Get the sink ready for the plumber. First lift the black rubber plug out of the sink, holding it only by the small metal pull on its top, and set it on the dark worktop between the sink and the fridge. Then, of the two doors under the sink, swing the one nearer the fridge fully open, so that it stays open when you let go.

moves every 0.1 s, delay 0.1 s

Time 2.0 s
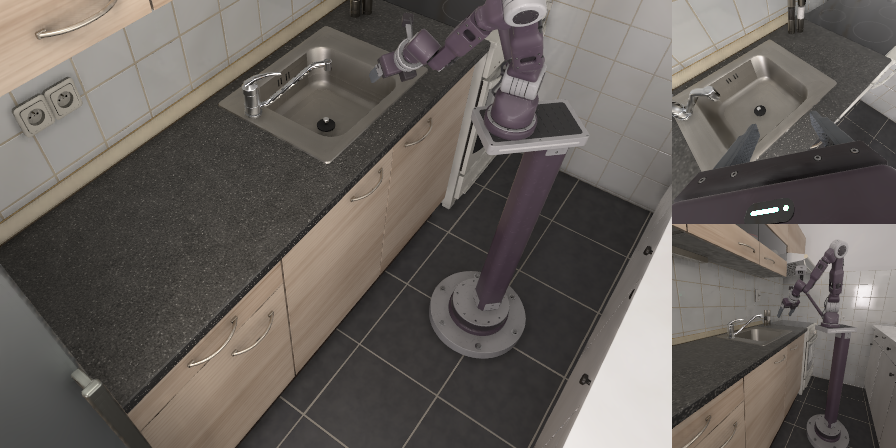C550 R530722560483573566593491535087e579631487

Re496513482
Re496512484
Re496512486
Re496511488
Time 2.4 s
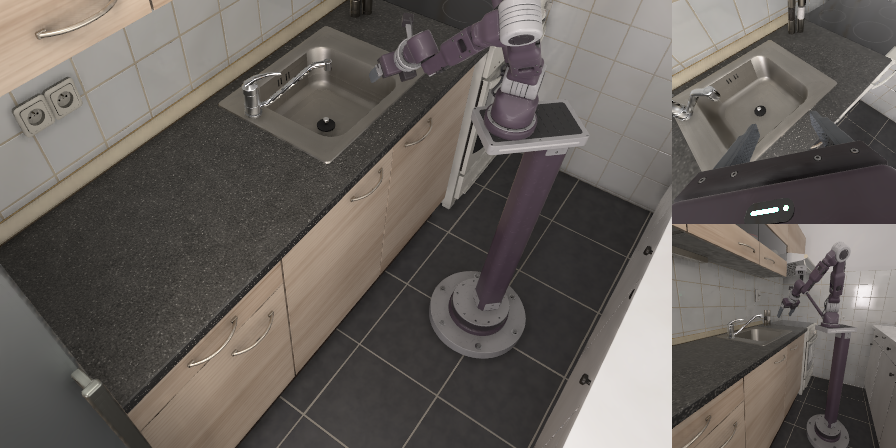C550 R530722560483573566593491535087e577637480

Re496511489
Re496512489
Re496512489
Re496512489
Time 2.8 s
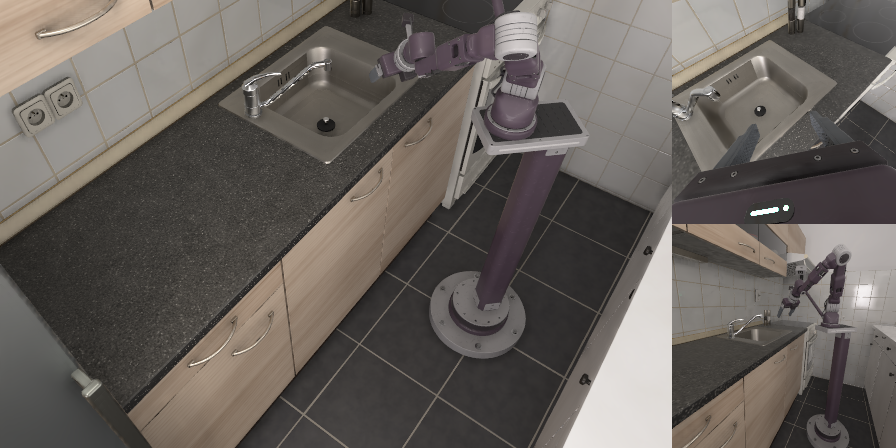C550 R530722560483573566593491535087e575641474

R494507507499497500491
R484519519497490499500
R478528527495485499481
R476531529494483499500
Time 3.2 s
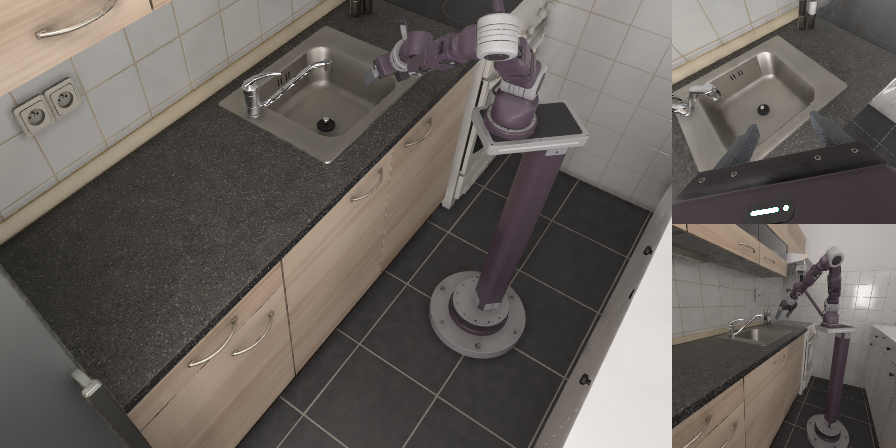C550 R525728566478575562589491544087e568643477

R475532528494483500471
R475533527495484500500e462501563
R475535526495485500492e465508562
R475536525495487500500e468516558
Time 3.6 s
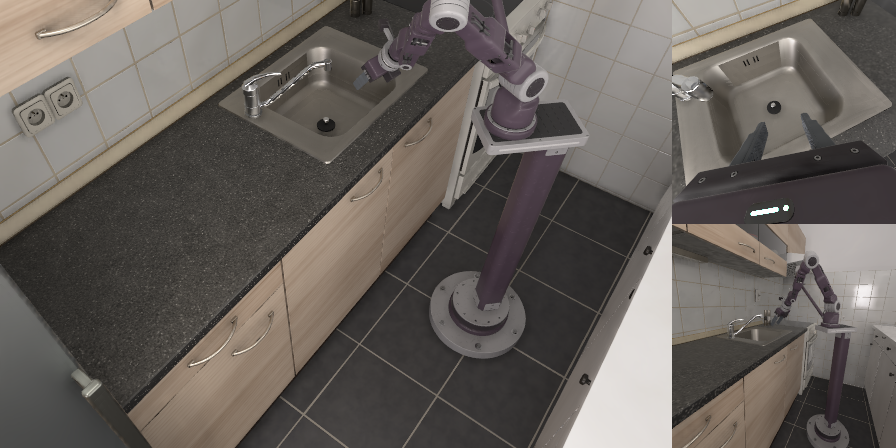C550 R515742578466579550577493564050e550642501

R475538522495488501500
R476539521496489501500
R476540520497490501500
R477541518498492501500
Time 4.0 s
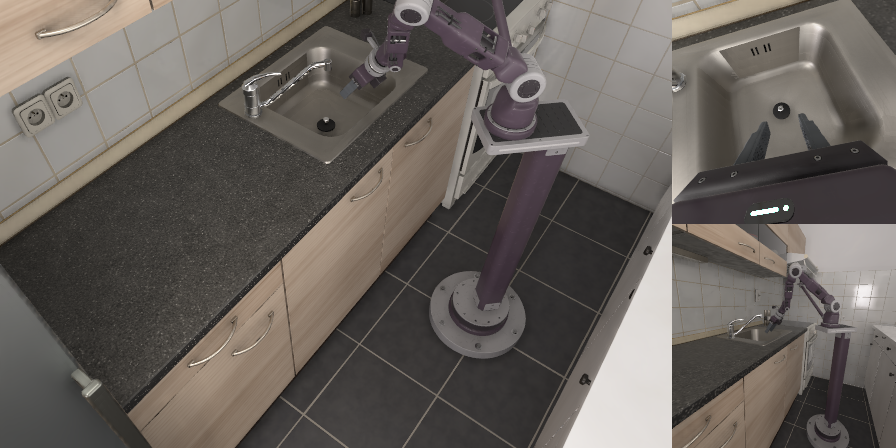C550 R504759589458582539565497576050e536652523

R478542516498493501500
R479541514498494501500
R482535511499495501500
R486526509
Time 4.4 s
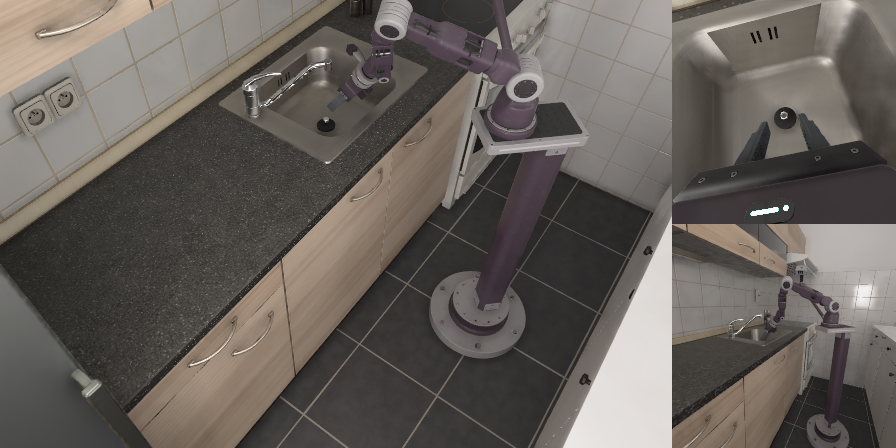C550 R495777596454582533557499582050e527669536

R491516505499498500500
R496507501
hold
hold
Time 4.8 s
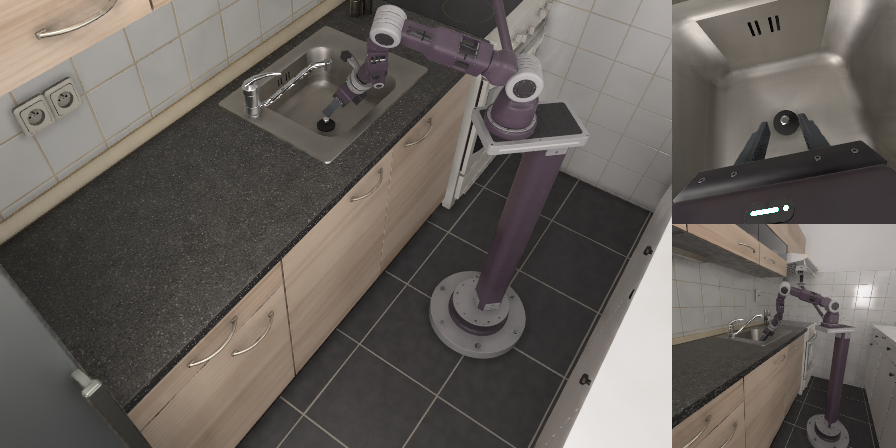C550 R491783598453583531555500583050e525677540

hold
R497508501
R493516503
R492520505
R492521505500500501496e497520506
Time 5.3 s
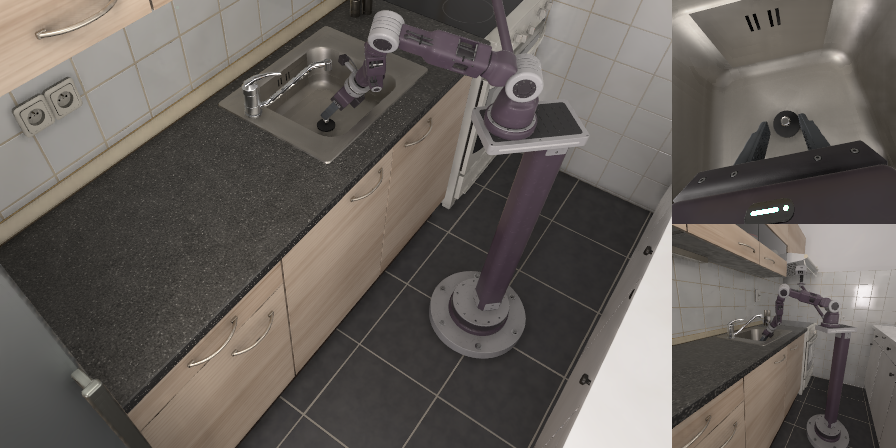C550 R489787599453583531555500583050e524680540

R493518504e497518505
R495515503500500500494e498516503
R495514503e498514502
R496512503e499512502
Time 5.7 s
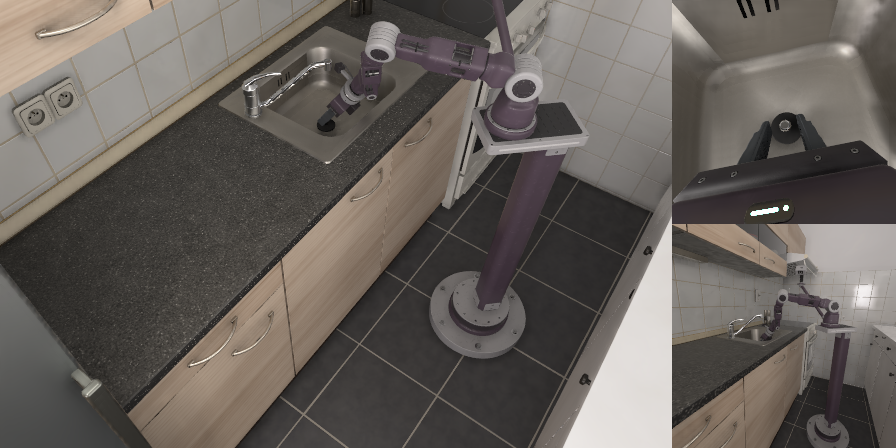C550 R487795600453583531555500583044e523688543

R498507501e499507501
Re500502500
hold
R500500500500500500469
hold
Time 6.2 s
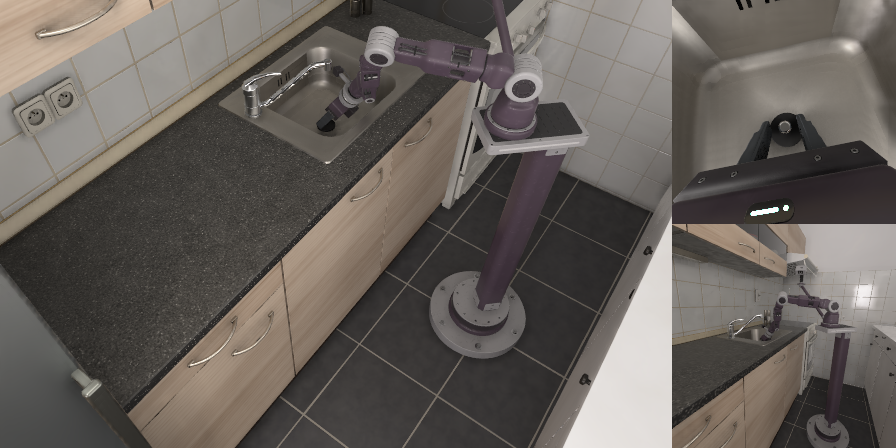C550 R486798601453583531555500583044e522692543

hold
hold
hold
hold
R500498500
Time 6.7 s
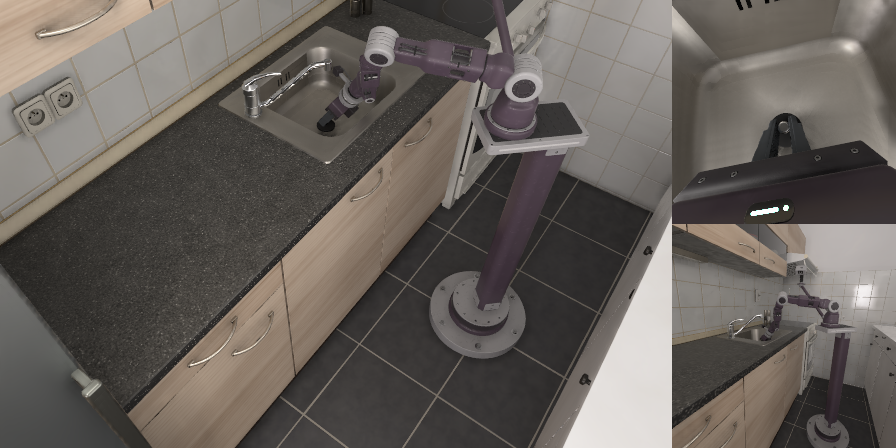C550 R486798601453583531555500583018e522692543

R502490499
R504480497
R508472493
R512467490
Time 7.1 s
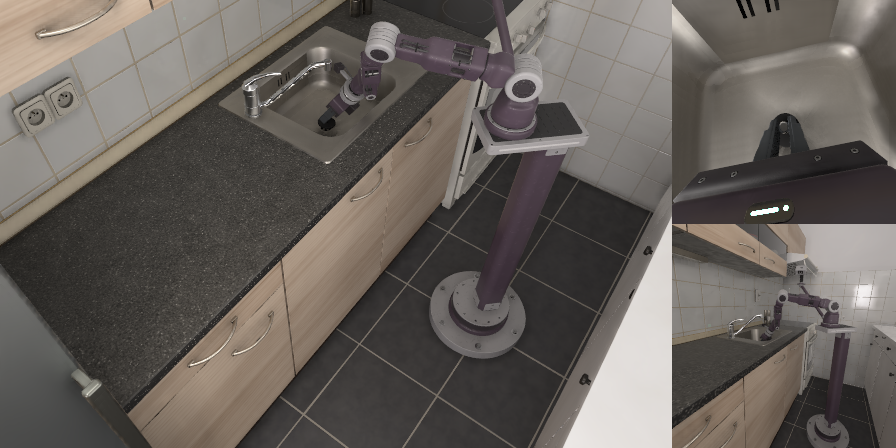C550 R487793600453582531555500583016e523687543

R516462486500500500500
R520459483
R522459482e516455487
R523459481500499500500
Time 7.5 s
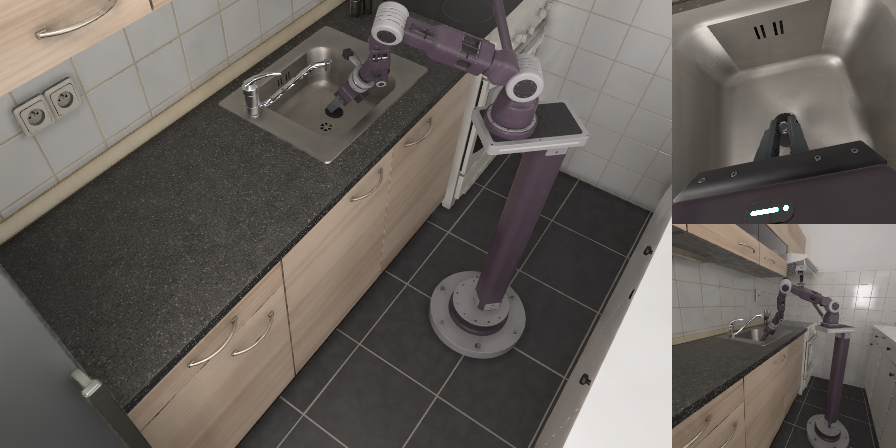C550 R494777594452582531555500583016e526671537

R522460481
R521462482
R516470485
R511479490
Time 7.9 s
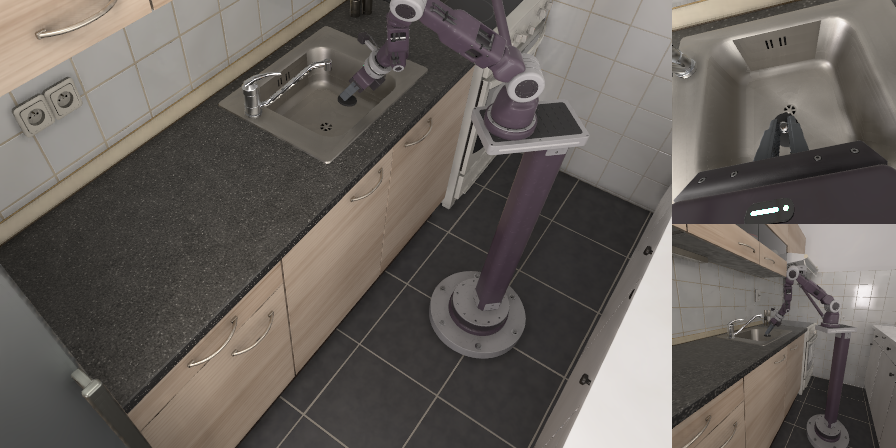C550 R503759586452582531554500584015e536653530

R506490496
R501497499
hold
R500500500
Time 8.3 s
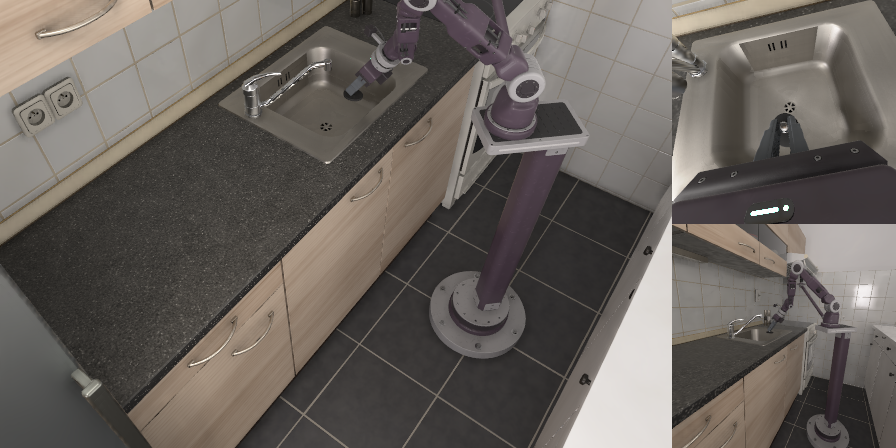C550 R506754584452582531554500584015e540647528

R500500498500499500500
R498499488500497500500
R495497476500496499500
R490496464500493499500
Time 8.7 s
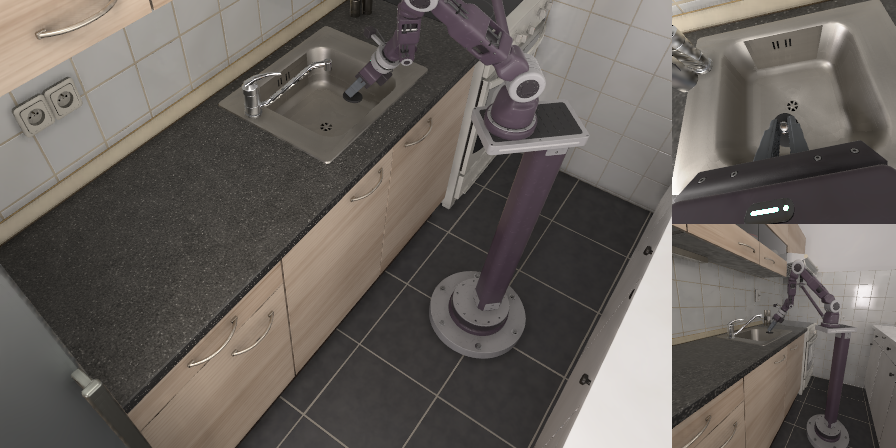C550 R506753580451582530552500585015e540646527

R486495453499491500500
R483495449499490500500
R480497449500490500500
R477498450500491500500
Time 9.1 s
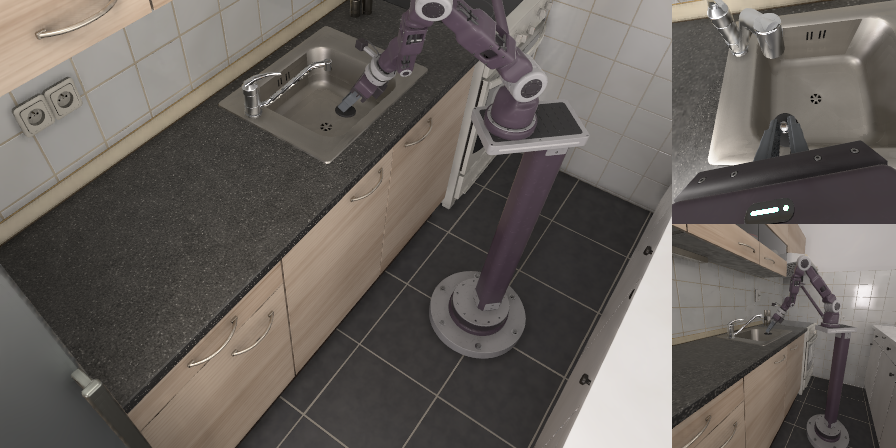C550 R499751560449583523541500591015e544644514

R474498450499491500500
R472499453499490500500
R471499454500490500500
R470500454500491500500
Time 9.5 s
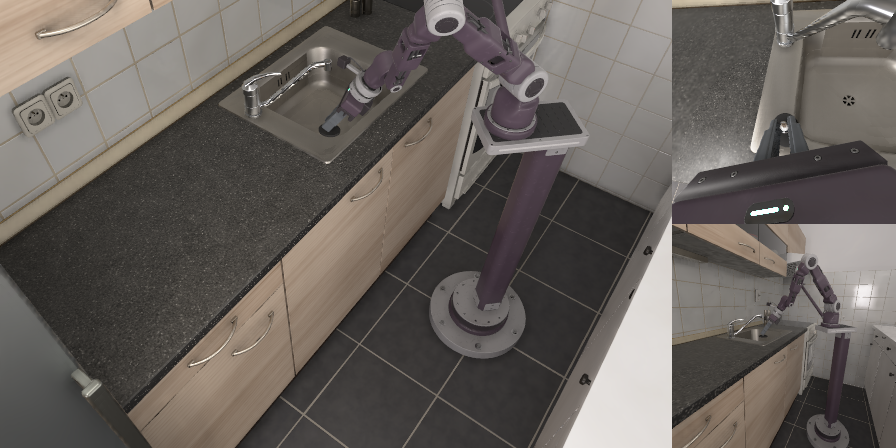C550 R488751539446583516527500596015e547644501

R469500454499491501500
R468500454499491501500
R468500455500491500500
R469500456500491500500
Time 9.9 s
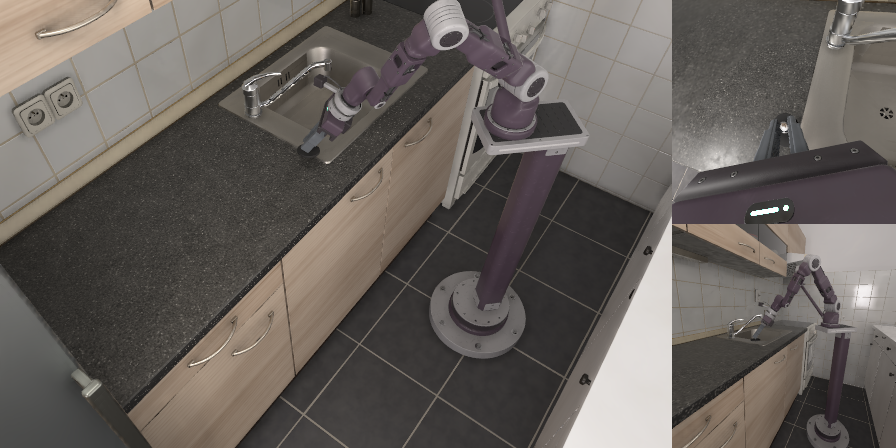C550 R475751519445583509515500599015e548648494

R471502459499491501500
R479510470499493501500
R487518482
R494520492500498501500
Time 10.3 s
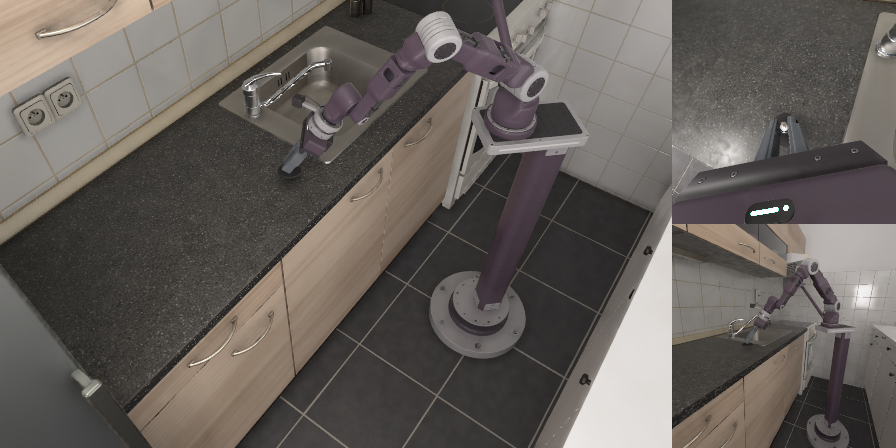C550 R464754503445583503504500600015e545653492

R498517498
R500510500
R500504500499500500521
hold
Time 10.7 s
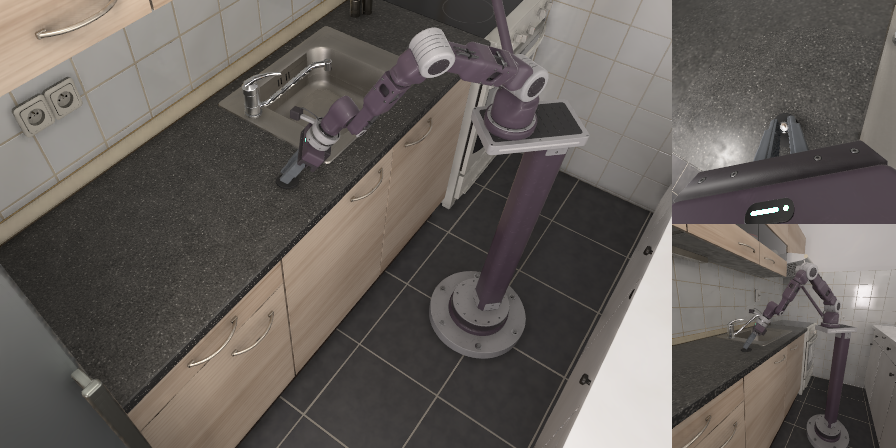C550 R463760502444583502503500600015e542659488

hold
hold
hold
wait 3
R507491500499503501500
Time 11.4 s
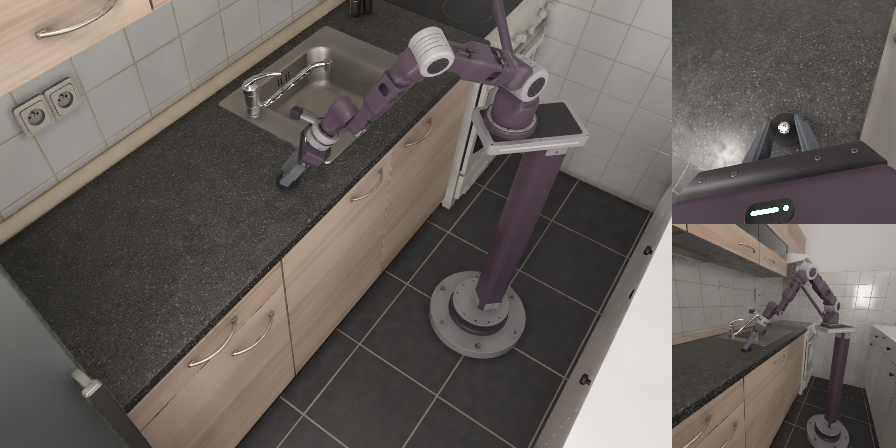C550 R463760502444583501503500600036e542659489

R516482500497507501500
R527481499494514502500
R534486498491521504500
R537493498489525505500e530495470
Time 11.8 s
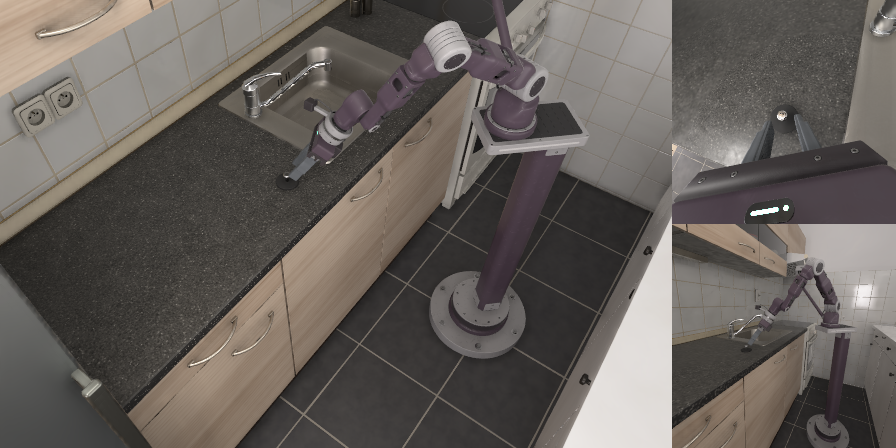C550 R472753502442581504518508598036e548654485

R537500498488526506500e528501471
R537503497489526506500e528504471
R537503497489526506500e529506471
R537503498488525505500e530507473
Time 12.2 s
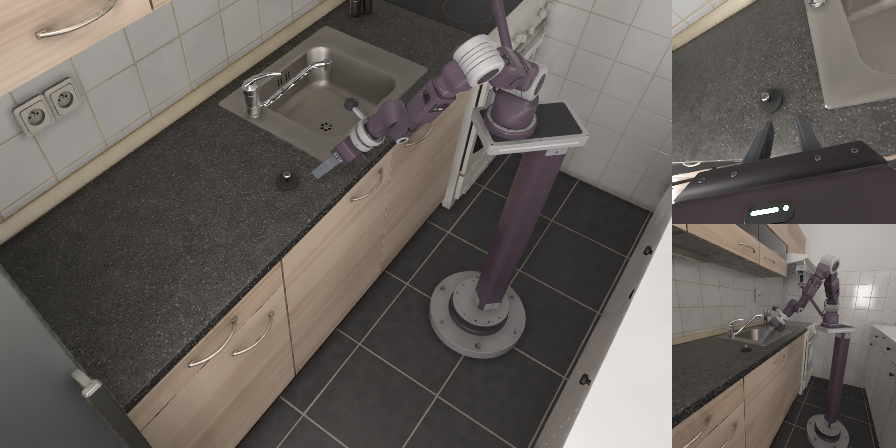C550 R490753500437577514554530578036e564653470

R538504498488525505500e532508474
R537504498488526506500e533509475
R536506500489526506500e530509480
R534509502488526506500e519505489
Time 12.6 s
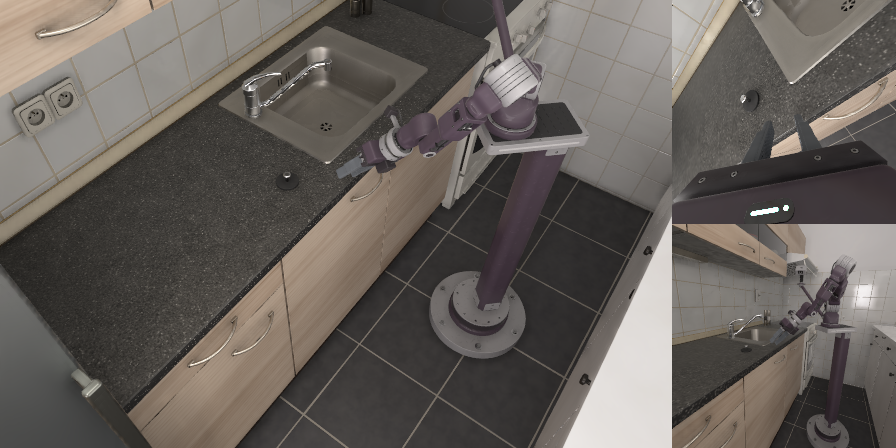C550 R504754500437575522573546551036e574656462

R533514504488525507500e506502496
R531519507488525507500e491502503
R528522512488525508500e477505507
R525526516488524509500e467514507
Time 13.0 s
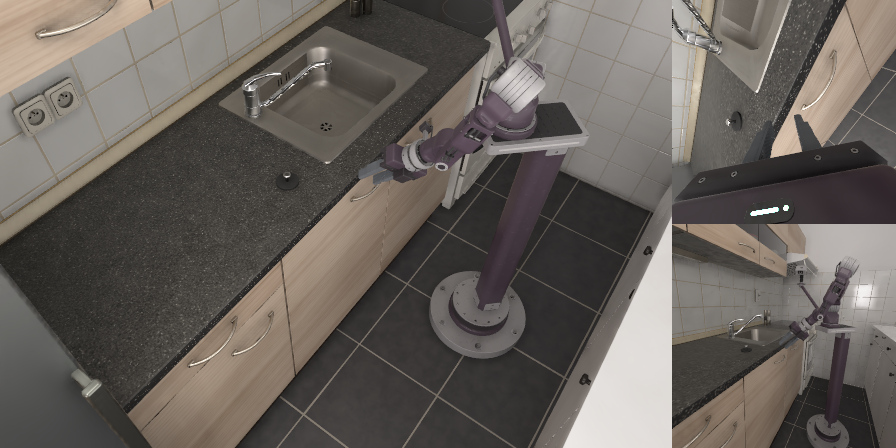C550 R517760502439572532578561512036e577657460

R523530518488524509500e469527500
R519533520488523510500
R517534521489522510500
R513528517491517507500e487537493
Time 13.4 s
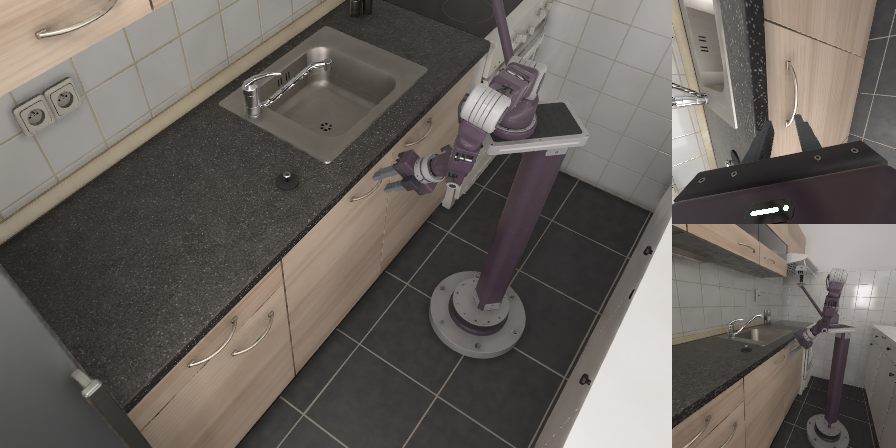C550 R526774510440569541565572475036e565669459

R510520513493512505500e493526495
R505510507497506502500e496513498
R502503502499502500500
hold
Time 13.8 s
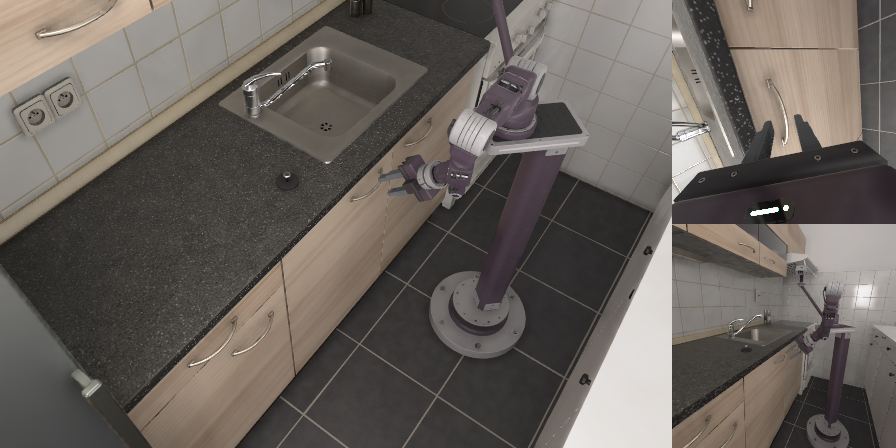C550 R529781515442568544555573460036e561682457

hold
R493508503500500500493
R487516507500500500491
R486518508
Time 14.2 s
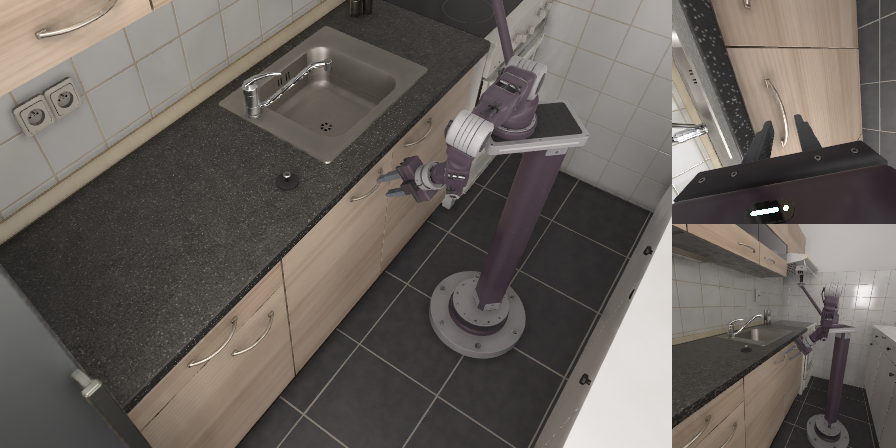C550 R527783516442568544555573459036e560683457

R487515507500499500500
R488513508
R491511507
R495507504
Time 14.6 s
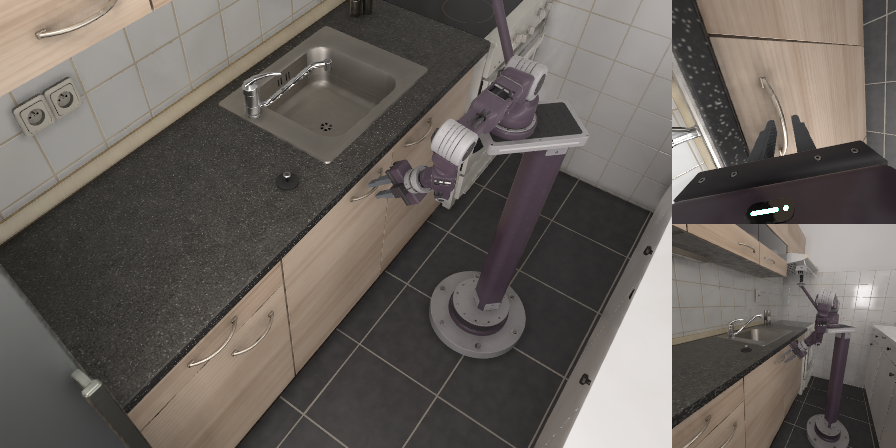C550 R522790519442568544555573460027e554690460

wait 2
R501500500500500500473
hold
R500500500
hold
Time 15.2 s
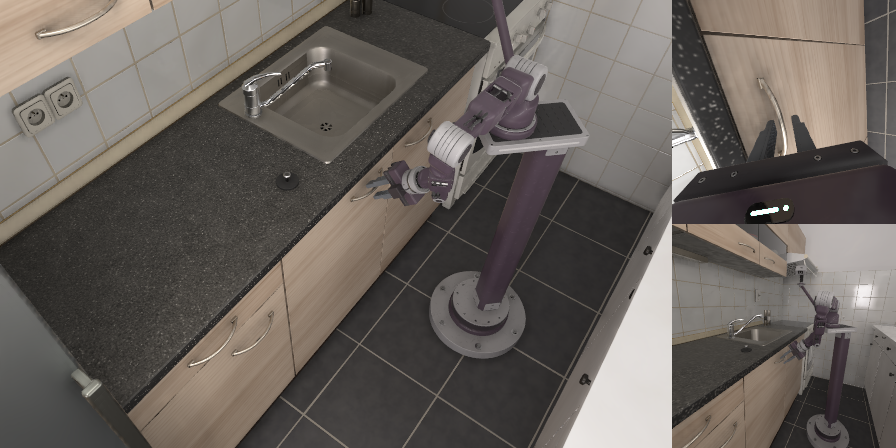C550 R521791520442568544555573460027e553692460

hold
hold
R502502499
R507502493499501500500
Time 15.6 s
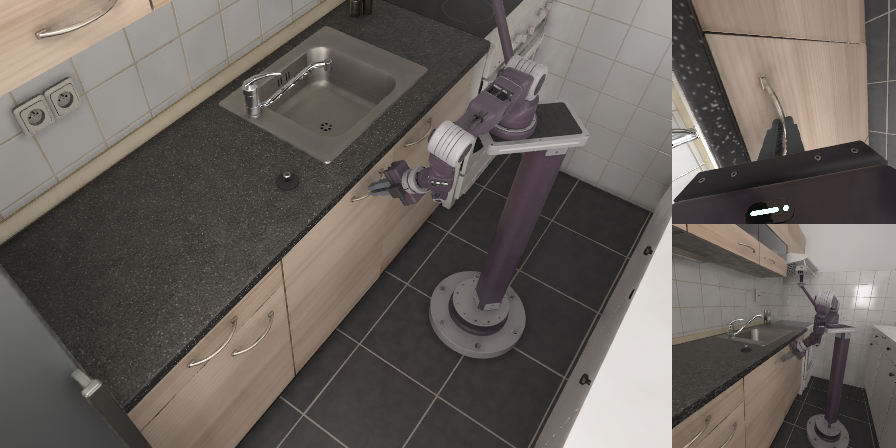C550 R521790520441568544555573460008e553692460

R514502487498502501500
R520502479496502503500
R523502475495503504500
R526502469494503504500e523496486
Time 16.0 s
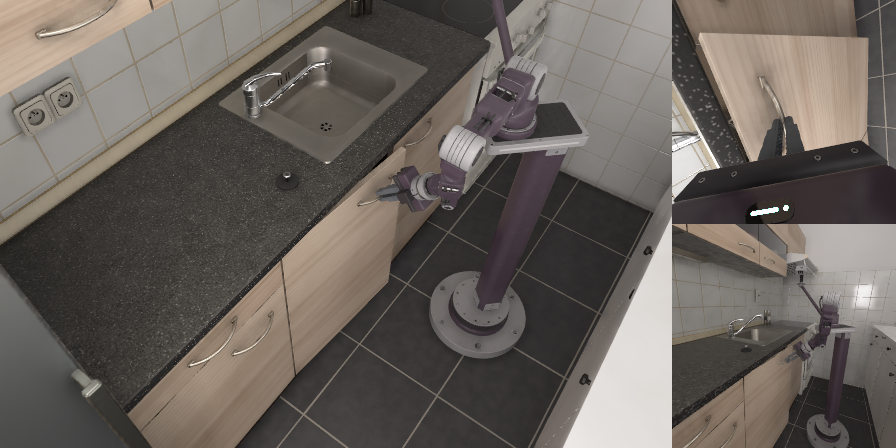C550 R528790513441567545550574454008e558692457

R527502464494504505500e518495490
R526502461494504506500e511496494
R523502460494504506500e505499497
R520502460495504506500e502503498
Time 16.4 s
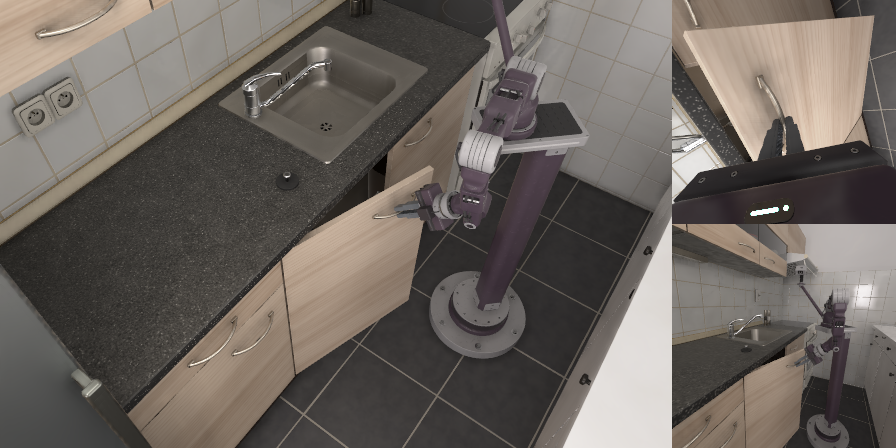C550 R539790498439566544539574445008e566690452

R518502460496504506500e503506497
R513502468496502505500e502508498
R508502477497501503516e500507499
R504502488498500501500e499504500
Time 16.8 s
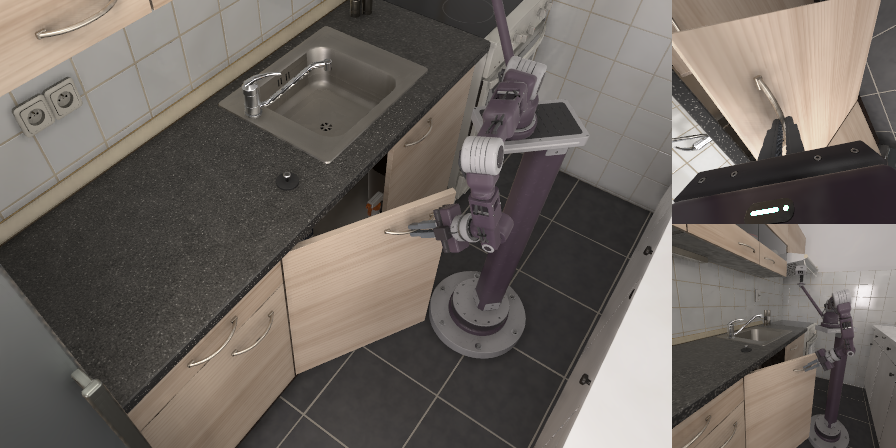C550 R546790483436562546528574439008e567691452

Re499502500
hold
hold
hold
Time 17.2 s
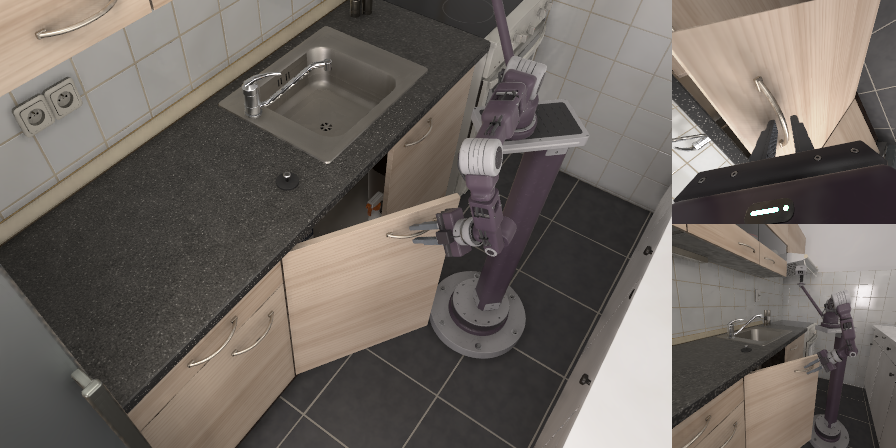C550 R547791481436562545528573438024e567693452

R506491494498499500500
R509481489496498499491
R499471488491497497500
R486464490487495495484
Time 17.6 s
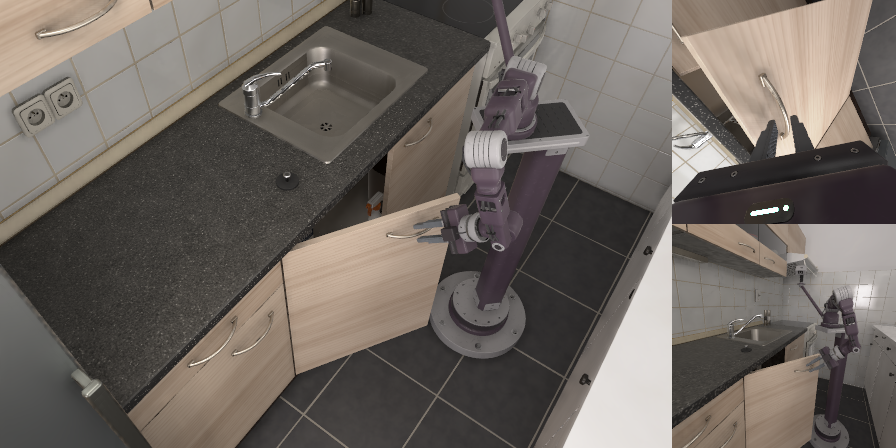C550 R549785478436565540530570435024e568688452

R476463494485494495500
R469466499484494495500
R463474504484494495500
R458483509484494495493e470465554
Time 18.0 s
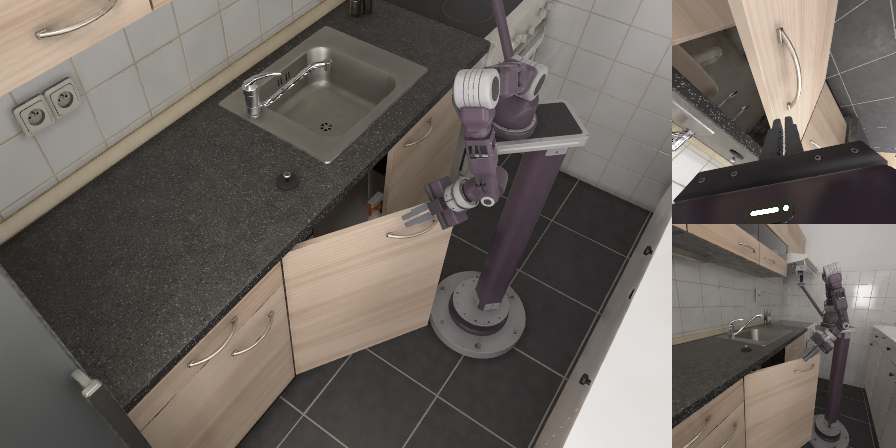C550 R538770476440578518542550424007e561663465

R456493514485494495500e466478557
R457501518485495495500e465491557
R467514519484495495500e460508556
R481524516484494496500e457524555
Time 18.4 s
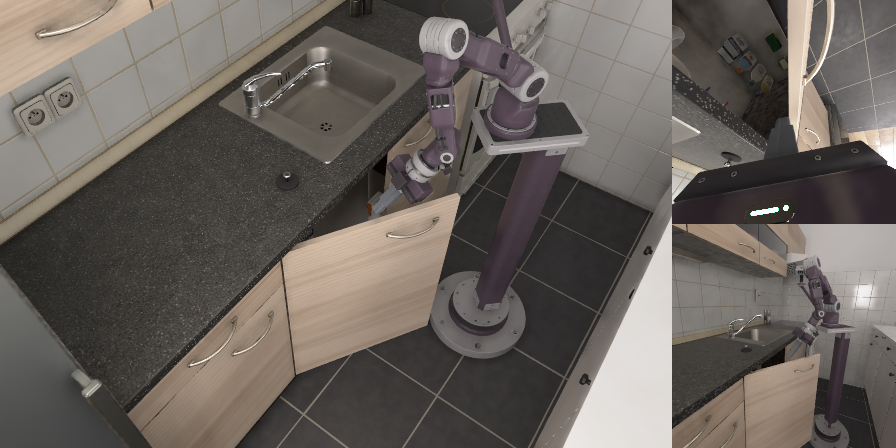C550 R519768483446584494552527419000e547652490

R494528511485494496500e460534550
R501527505487495497500e469535542
R505519495492497498500e481527521
R508509486496498499500e493515500
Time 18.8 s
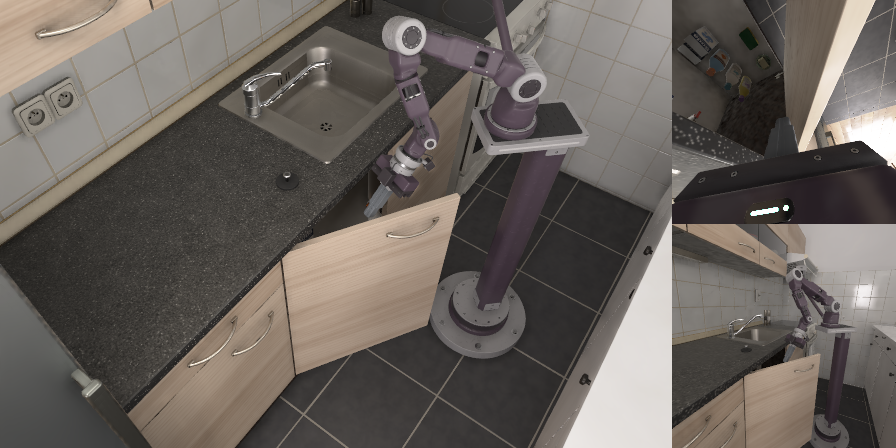C550 R517780487453584473559508420000e531664511

R509503482498498500500
R509501481498498501500
R511501475498497502500
R512501473498496502500
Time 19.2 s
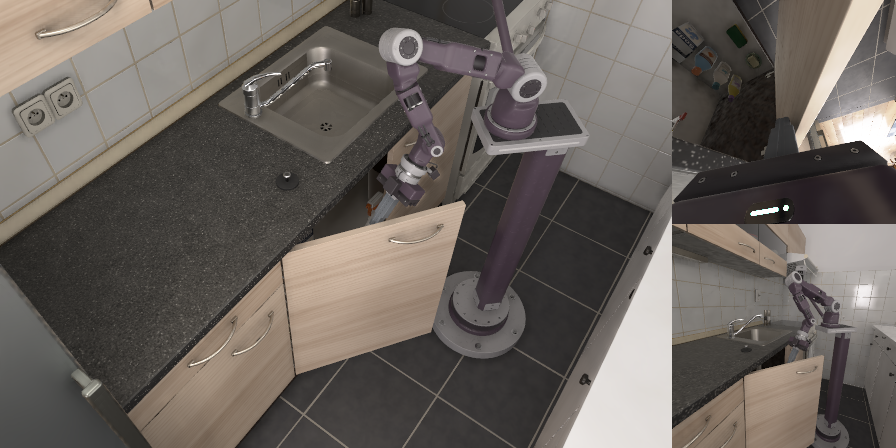C550 R521781479453583469561506421000e529669508

R512500468497494502500
R511500462496493503500
R509500458496493503500
R507500458497493503500e507507479
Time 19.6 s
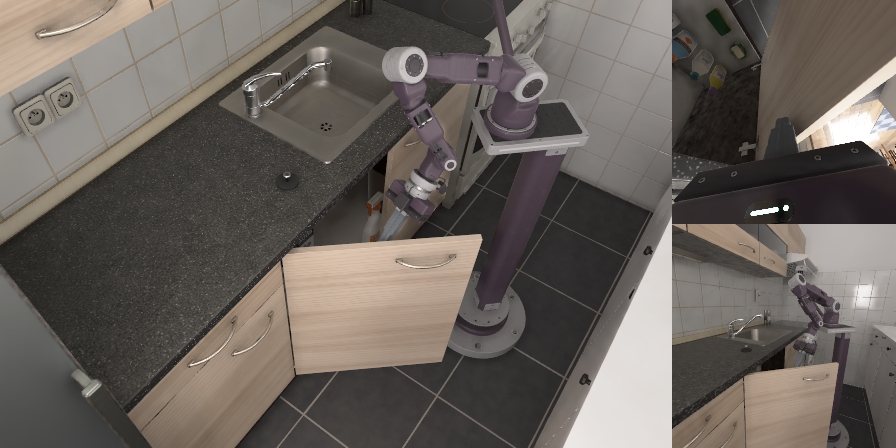C550 R526781464452579461568505426000e531672497

R503500458497493503500
R501500458496493503500
R498500459496493503500
R495499461496494503500
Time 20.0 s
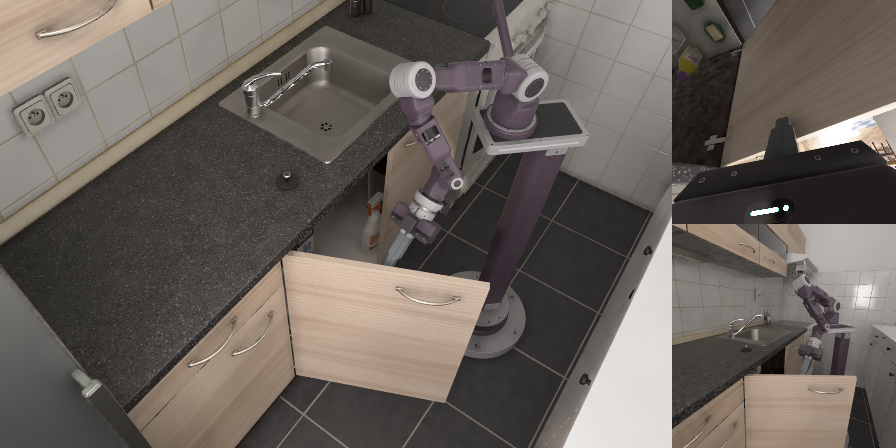C550 R527781446453575453574505433000e534675488

R493499465497494502500
R492499469497495502500
R491500474498496502500
R492500478498496502500
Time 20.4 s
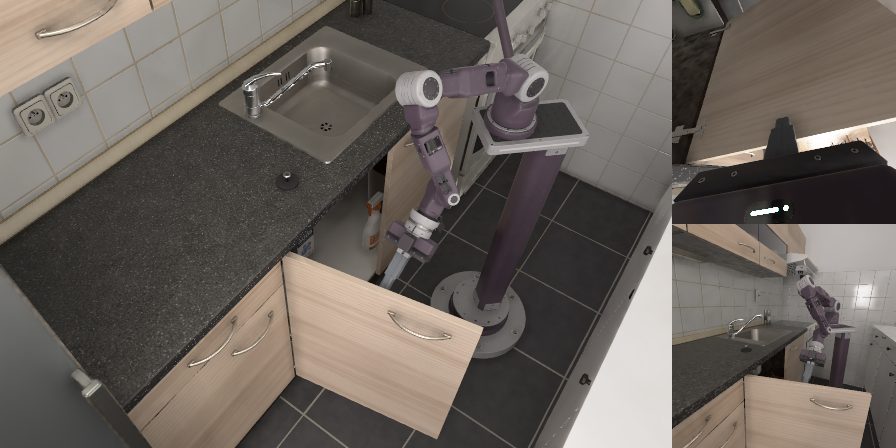C550 R524781431454571446579505439000e537676482

R492500483
R493500485499499501500
R493500487e500502498
R494499489
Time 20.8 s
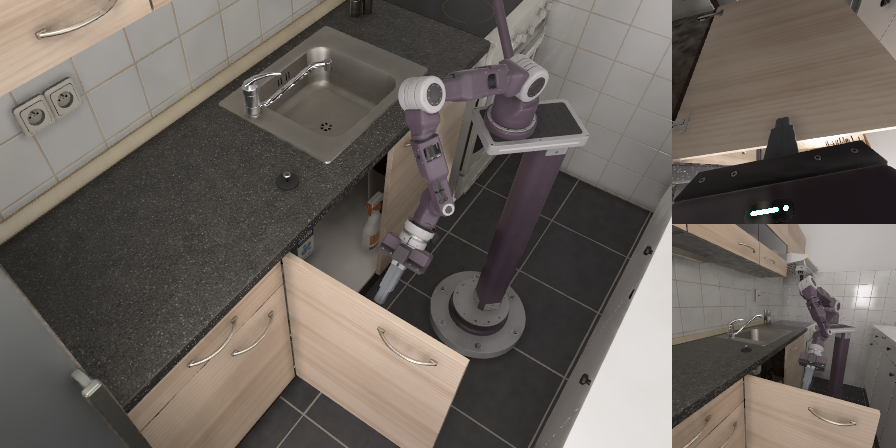C550 R521781423455569444581506442000e539677480

R495499490
R495500492
R496500493
R497500494
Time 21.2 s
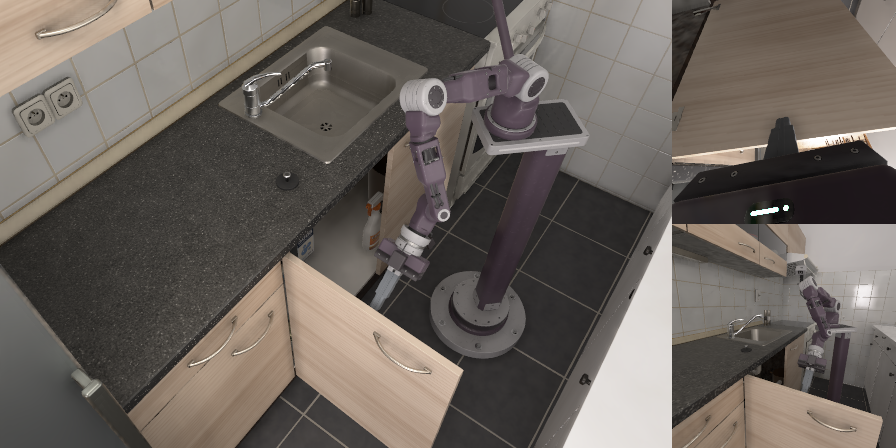C550 R518781419454569444581506441000e539678478

R497499496
hold
hold
R504493505500499500510
